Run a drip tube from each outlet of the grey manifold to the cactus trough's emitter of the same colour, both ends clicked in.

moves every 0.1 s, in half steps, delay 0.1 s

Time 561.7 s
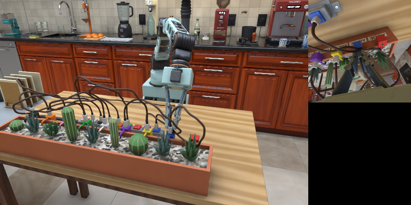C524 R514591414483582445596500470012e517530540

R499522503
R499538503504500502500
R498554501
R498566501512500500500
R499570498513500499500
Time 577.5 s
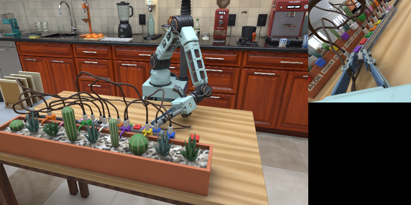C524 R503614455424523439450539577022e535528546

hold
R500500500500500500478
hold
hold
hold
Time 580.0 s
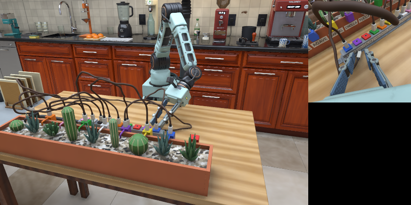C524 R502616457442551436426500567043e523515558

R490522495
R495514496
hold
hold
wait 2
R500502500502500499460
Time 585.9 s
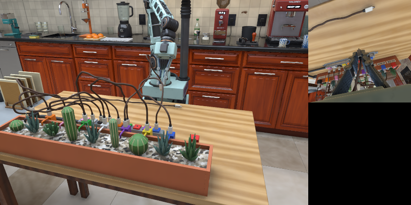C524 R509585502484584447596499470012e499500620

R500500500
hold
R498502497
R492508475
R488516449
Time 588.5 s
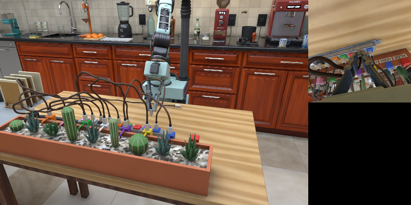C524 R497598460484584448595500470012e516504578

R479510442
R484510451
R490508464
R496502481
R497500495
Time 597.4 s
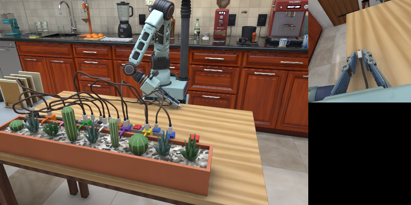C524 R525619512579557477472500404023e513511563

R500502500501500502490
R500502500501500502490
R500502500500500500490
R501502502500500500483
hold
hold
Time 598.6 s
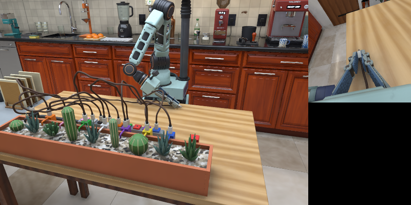C524 R525618512579557477472500404012e513510565

R514422468489492513500
R517414459480486521500
R519416454475482529500
R519422454471478534500
R518428452471478536500
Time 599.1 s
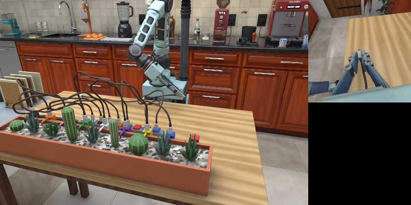C524 R529599503571566477483484403012e513502582

R520428448471478536500
R521432445472480538500
R521434443472480538500
R522434440473480540500
R523434437475480541500
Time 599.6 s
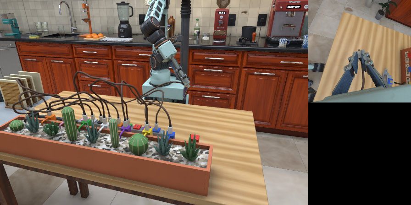C524 R535578487548582469517456412012e512500594

R524436434477480539500
R522436428476480542500
R519442423479480543500e550514456
R515446416481478542500
R510458408484478543500
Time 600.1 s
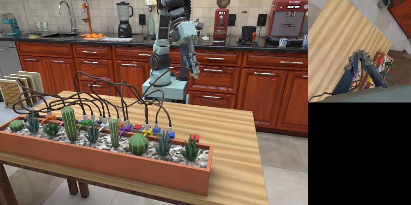C524 R541562470524588459548452426012e520502586

R501468401486478543500
R497482394489476544500
R490494391491474543500
R483510391492472540500
R480526393494470541500
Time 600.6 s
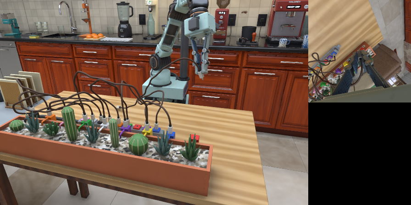C524 R541555440497587451581474448012e535520556

R480548400495470538500
R479566407496470535500
R480582421497478525500
R481588434497488514500
R484582454498494504500
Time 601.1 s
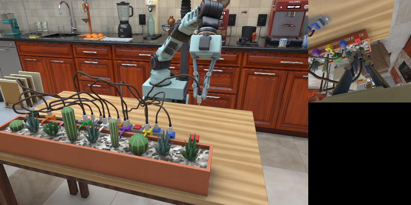C524 R537569418484583446595498469012e535537538

R488572468
R492556479
R494538487
R497518495
R499506498
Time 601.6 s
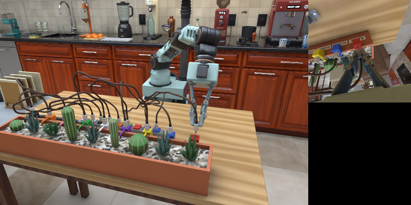C524 R534587409484582445596500471012e534544534

hold
hold
R498504501501502502500
R497508502
R497512502
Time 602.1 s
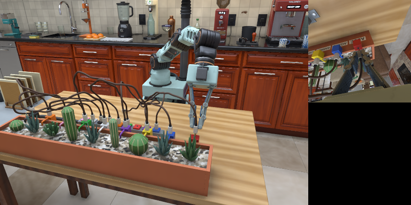C524 R534589409483582446596500470012e535544533

R498510501498500501500
R500506500
hold
hold
hold
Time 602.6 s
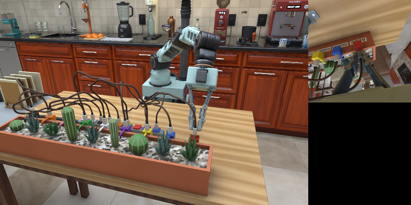C524 R533590409482581445596501470012e536543535

R500504500
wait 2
R502518499504500500500
R502532499506500499500
R500546500509500499500
R500562500512500500500
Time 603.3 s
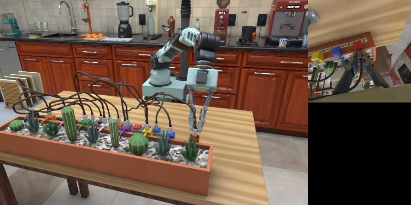C524 R533591409482582445596501470012e535544534

R500568500
R500568500513500499500
R500570500
R500566500
R500546500509500499500
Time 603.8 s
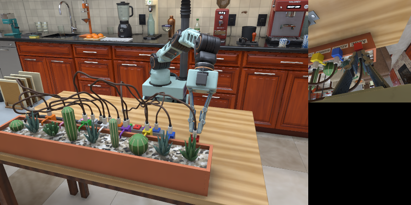C524 R533592409482582445596501471012e535546532

R500524500503500498500
R500508500502500499500
R500496500502500499500
R500494500
hold
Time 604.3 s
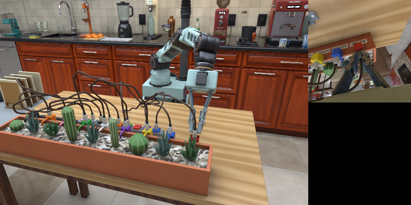C524 R533592409483582446596501471012e535544534

hold
R501494502498500501511
hold
hold
hold
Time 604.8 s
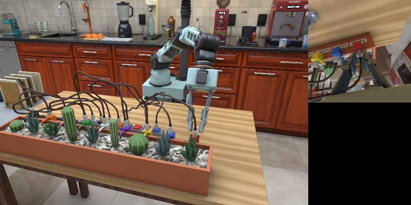C524 R533591409483582445596500471023e536543535

hold
hold
R507488524e520472525
R518472552e533440555
R525456581e535418582
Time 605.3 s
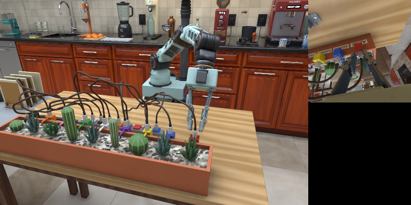C524 R535588414483582445596501471023e539537541

R525462595e529414595
R527468610502502499500
R526474617506500499500
R523482615521492499500
R517486609537486499500
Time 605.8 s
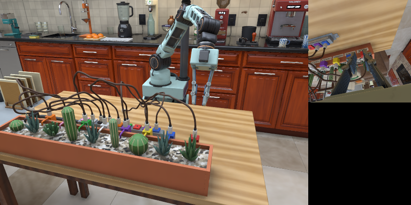C524 R542580441484583447596500472023e543518563

R503492598546484498500
R489494591549480496500
R469498584549478496500
R451502578549478496500
R433504571548476494500
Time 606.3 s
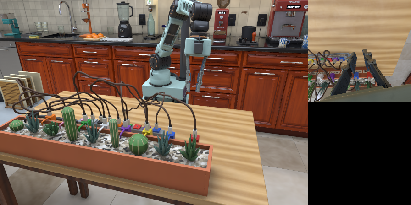C524 R538578466492598481599507492023e535512567

R417508564548476494500
R407510559545474496500e473524451
R399512554543472497500
R390514554539472500500
R389516553535472500500
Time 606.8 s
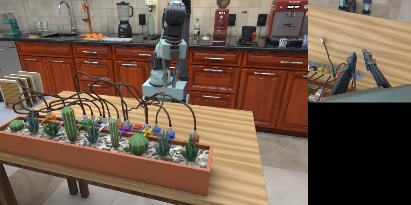C524 R514581482494598520598502518023e526516557

R390522550530472503500
R387532545526470505500
R387542538523470507500
R388550530520472509500
R397560520516476511500e493518476
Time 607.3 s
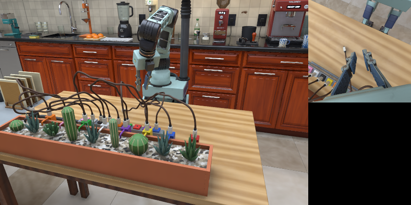C524 R483589494482590540590498544023e518519551

R413568510513480511500
R439572499507486508500
R460568496
R481554492499496503500
R493540492
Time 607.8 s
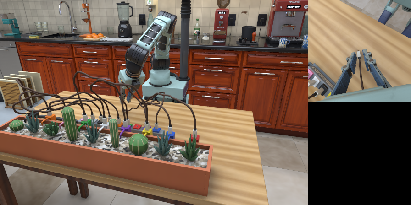C524 R465607496472585545584499555023e515525545

R500520496
R499506498
hold
R500500500
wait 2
R500498500
hold
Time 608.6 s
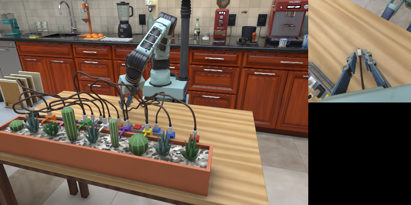C524 R465611495471585544583500556023e515526543

hold
hold
R494512506494506506500
R489526513489510509500
R493528511489508509500
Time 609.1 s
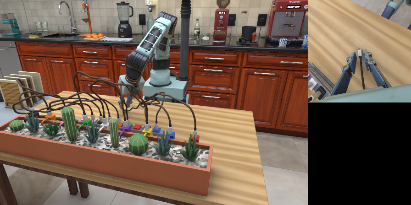C524 R464612496470585542585503553023e515526543

R498524504491506508500
R500514500
R498504501498502501500
hold
hold
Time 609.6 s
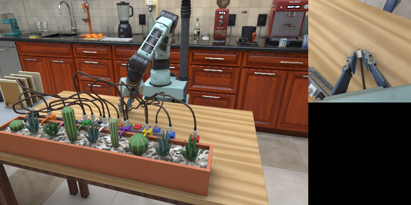C524 R463617497468586539586510549023e517524545

R500500500500500500477
hold
hold
hold
hold
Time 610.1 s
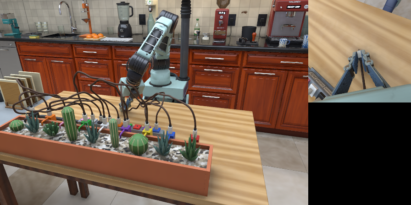C524 R463616497468586539587510549012e517524545

hold
hold
hold
R514476496496502500500
R528452492488504500500
R532446495472508500500
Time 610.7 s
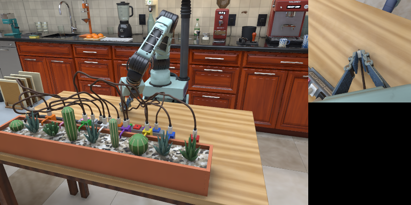C524 R464615496468587538587510549012e517523546

R526452501458514500500
R525456503452516498500
R524460502451516497500
R527464498453516496500
R528466497453516496500
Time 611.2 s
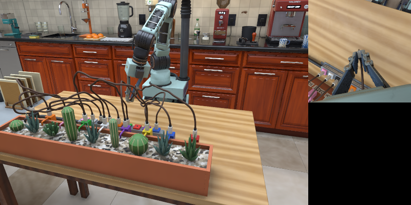C524 R473601496473596503592525528012e516504577

R533470492452516494500
R537476487451516492500
R538488482454518490500
R542498472455520487500
R543506460456522482500
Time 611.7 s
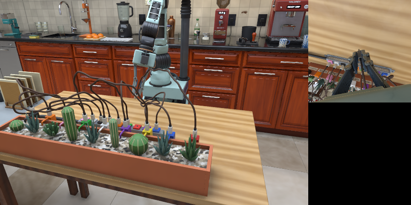C524 R482594493477591465597525501012e508499600

R538512447460524480500
R525516429465528477500
R509516415472530477500
R491516400482520485500
R479514396492508495500
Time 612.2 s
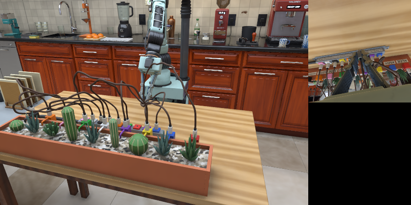C524 R490598475482580443596501472012e513501589

R474514403
R476514418
R480512440
R487508459
R494504478
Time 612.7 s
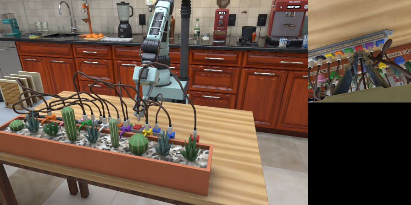C524 R485601454482579442596500471012e515506572

R496500493
hold
hold
hold
hold
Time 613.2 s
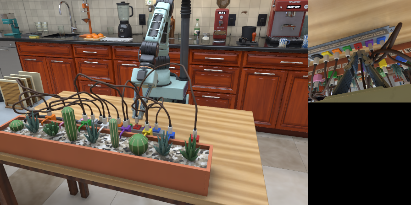C524 R484602451482579441596500471012e515507569

hold
hold
hold
hold
hold
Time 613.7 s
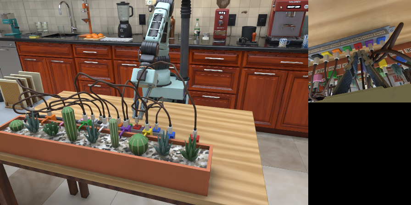C524 R484602451482579441596500471012e515507569

hold
hold
hold
hold
hold
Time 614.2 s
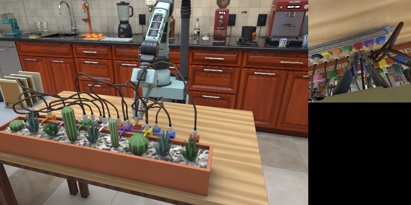C524 R484602451482579441596500471012e515507569

R500506500497500499500
R500512500
R500514500
R500512500
hold
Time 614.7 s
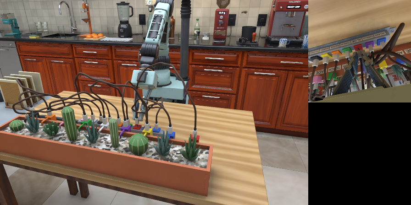C524 R484604451482578440596500471012e515508569

R500504500
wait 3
R498516501503500501500
R498528501504500500500
R499540503508500498500
R499556503511502498500
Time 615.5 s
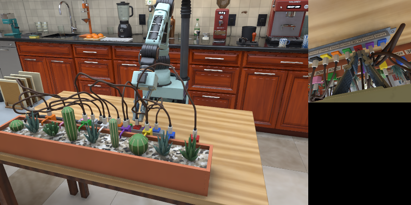C524 R484604451482578439596499471012e514508568

R501558502511500498500
R501562502513500499500
R501558502
R501552502
R501536502510500497500
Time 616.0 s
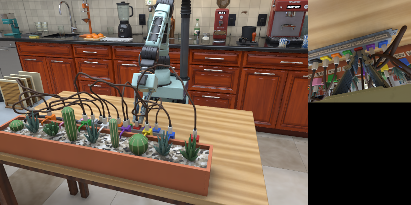C524 R484606451482578440596500471012e515509567

R500518500506500499500
R500506500504500500500
R500498500502500499500
R500496500
hold
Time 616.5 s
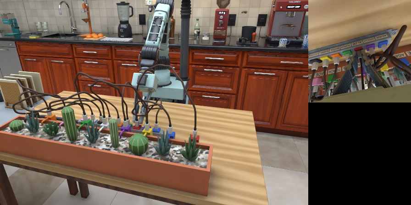C524 R484606451482578440596500471012e515508568

hold
R500496500500500500511
hold
R500496500
hold
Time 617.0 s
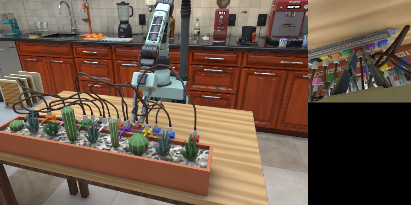C524 R484606451482578440596500471023e515508568

hold
hold
R505496520
R511492542
R518484564
R517482579
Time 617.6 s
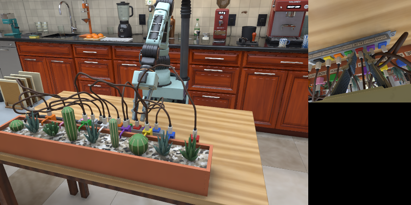C524 R485604457482578440596500471023e515505576

R513474599
R509468611
R501468614
R491470606
R484472589e427504607
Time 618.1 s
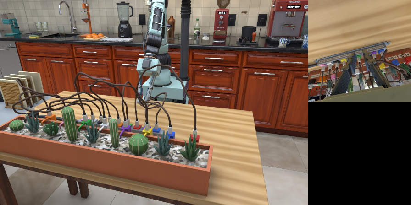C524 R487596485482578440596499471023e503499607

R484474575e439512593
R486482555e459514567
R488486538
R494492520
hold
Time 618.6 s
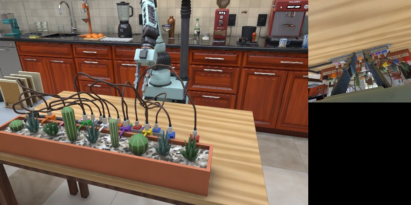C524 R483591501482578440596499471023e492502624

hold
R500500500
R500500500500500500540
R500500500500500500540
R500500500500500500540
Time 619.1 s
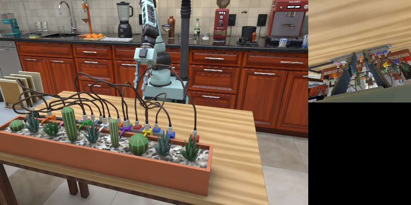C524 R483590501482578440596500471028e492502624

R500500500500500500540
R500500500500500500540
R500500500500500500531
hold
hold
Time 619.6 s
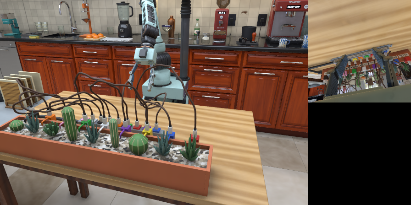C524 R483590501482578440596500471088e492502624

hold
hold
hold
hold
hold
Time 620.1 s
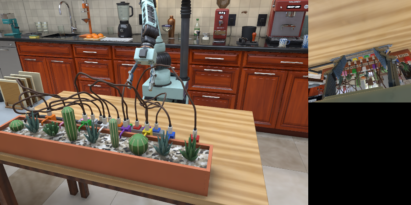C524 R483590501482578440596500471090e492502624

hold
hold
hold
hold
hold
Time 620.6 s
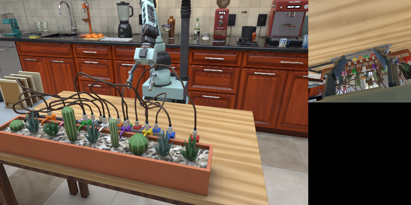C524 R483590501482578440596500471090e492502624

done
